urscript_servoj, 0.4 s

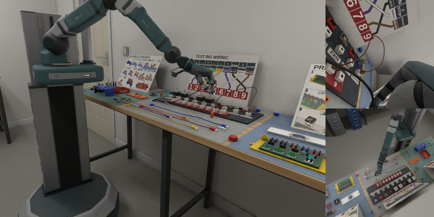R joints -48 49 87 -16 -38, 560 541 136, 57 8 -82, 20 95 24, 0, tips 13 37 125, 16 57 126, 7 44 65. Torso joints 641. Base. Camera 1161 -153 297, -78 56 -27, 57 82 3
servoj([-0.8364, 0.8608, 1.5162, -0.2710, -0.6564])
rq_move(255)
set_thumb([0.013, 0.037, 0.125])
set_index([0.016, 0.057, 0.126])
set_middle([0.007, 0.044, 0.065])
set_torso([0.641])
set_base([0.000, 0.000, 0.0000])

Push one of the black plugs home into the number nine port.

servoj([-0.8310, 0.8933, 1.4219, -0.1755, -0.3572])
set_thumb([0.016, 0.047, 0.122])
set_index([0.017, 0.047, 0.123])
set_middle([0.006, 0.044, 0.066])
set_base([0.000, 0.000, -0.0002])
